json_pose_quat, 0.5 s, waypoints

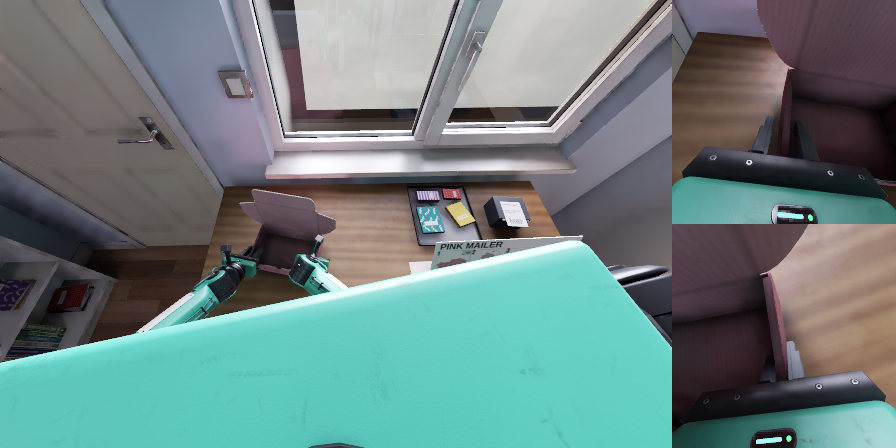R 452 -14 20, 47 -20 -86, -40 -91 0, 10. L 523 207 54, 75 -35 -57, -42 -91 0, 30. Base. Head -12 60. Camera 112 -13 865, 49 -10 -87, -21 -98 0
{"right": {"position": [0.452, -0.014, 0.020], "rotation": [0.053, 0.943, -0.200, 0.260], "gripper": 0.010}, "left": {"position": [0.523, 0.207, 0.054], "rotation": [0.101, 0.866, -0.189, 0.452], "gripper": 0.030}, "base": [0.000, 0.000, 0.000], "head": [-0.210, 1.049]}

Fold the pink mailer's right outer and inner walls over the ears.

{"right": {"position": [0.455, -0.014, 0.025], "rotation": [0.059, 0.936, -0.203, 0.280], "gripper": 0.032}, "left": {"position": [0.540, 0.204, 0.044], "rotation": [0.078, 0.914, -0.199, 0.345]}}
